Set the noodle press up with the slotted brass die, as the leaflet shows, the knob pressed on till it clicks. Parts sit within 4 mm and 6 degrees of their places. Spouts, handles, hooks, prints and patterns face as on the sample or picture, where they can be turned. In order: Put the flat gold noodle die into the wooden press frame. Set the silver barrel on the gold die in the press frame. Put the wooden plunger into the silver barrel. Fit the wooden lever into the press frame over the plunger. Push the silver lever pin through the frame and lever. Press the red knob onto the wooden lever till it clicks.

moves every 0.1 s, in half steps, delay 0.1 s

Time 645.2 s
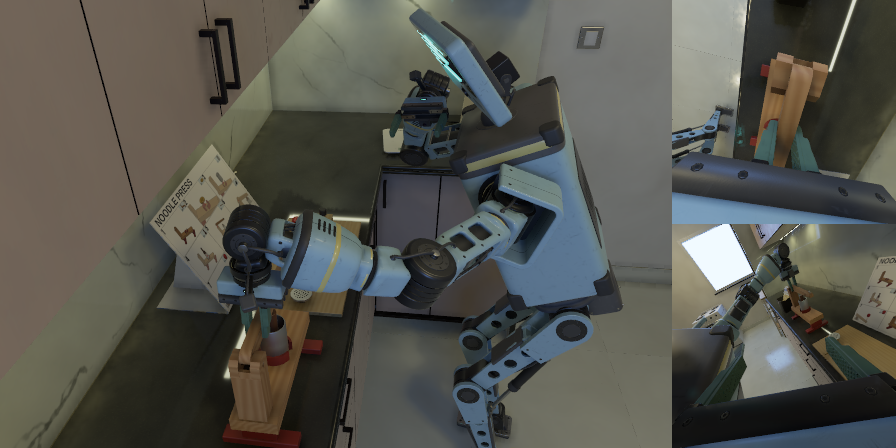C533 R546645575463527411410515542110e562696663 L461675431498600500401498515019e533649438

L500516500500500500500
L499514502
L499508502
L500504500
hold
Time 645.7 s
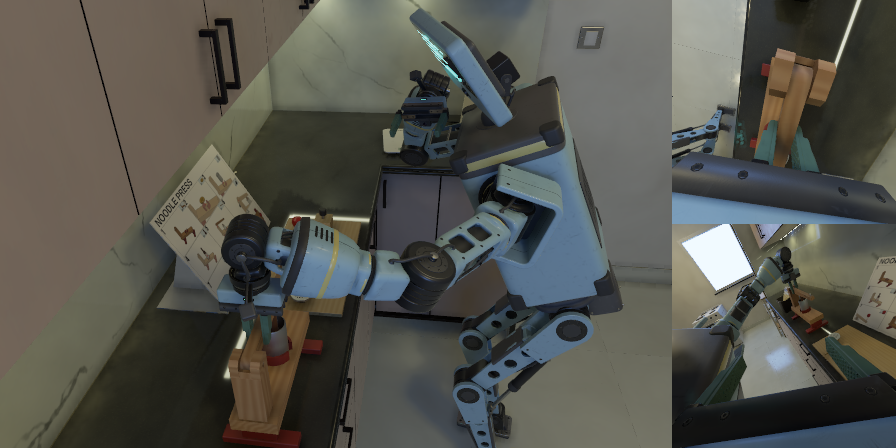C533 R546645575463527411410515542110e562696663 L461678432499600500401499515019e534650437

hold
L501504498498500499525
hold
hold
hold
hold
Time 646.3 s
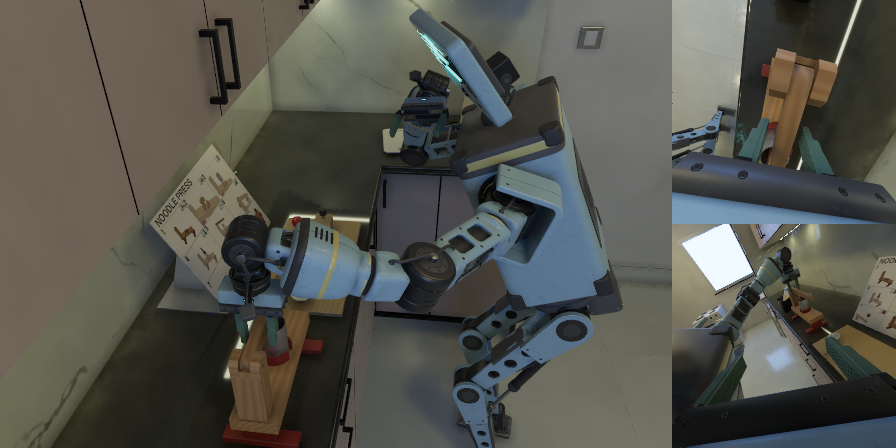C533 R546645575463527411410515542110e562696663 L461679431499600500401499516044e534650437

hold
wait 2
L499476502
L495454503
L474450510500504500500
L451462522499510502500
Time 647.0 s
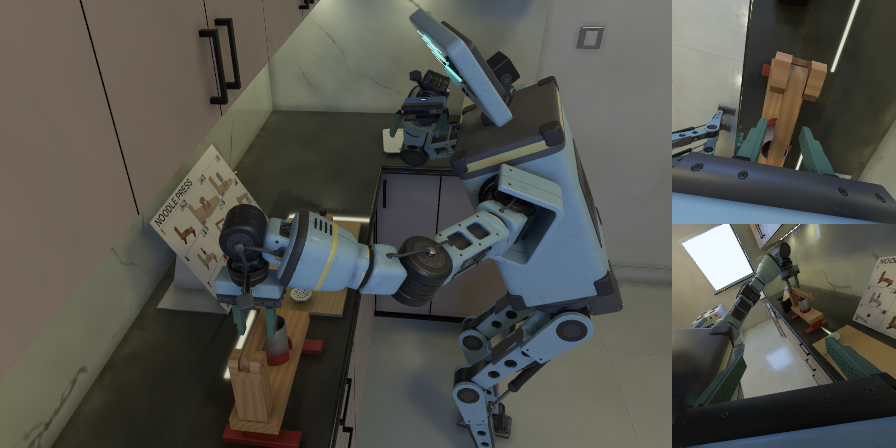C533 R546645575463527411410515542110e562696663 L459671432499600500401499517044e530646441

L436482548499522504500
L435500571496532505500
L447512586496536507500e474498536
L463516595498536508500e489506513
L478516600498538508500
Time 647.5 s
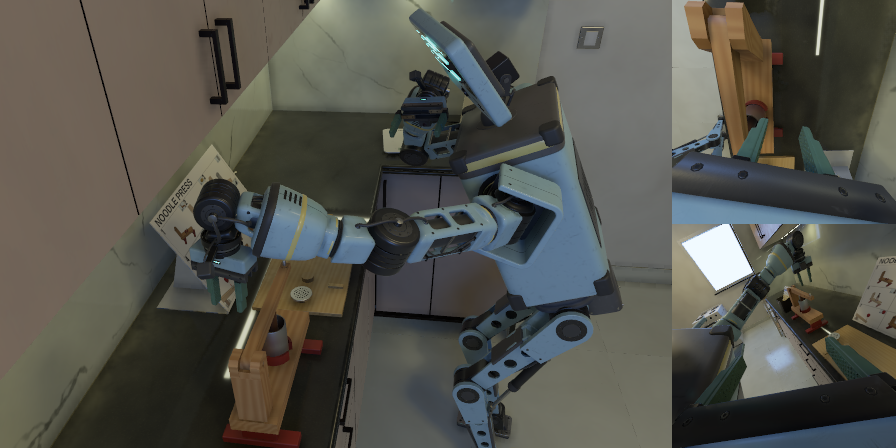C533 R546645575463527411410515542110e562696663 L444671452493600499410495543044e520643454

L490516602498538508500
L498516602499536508500
L504518604500536506500
L509516602498536506500
L515516604498538506500e497504503
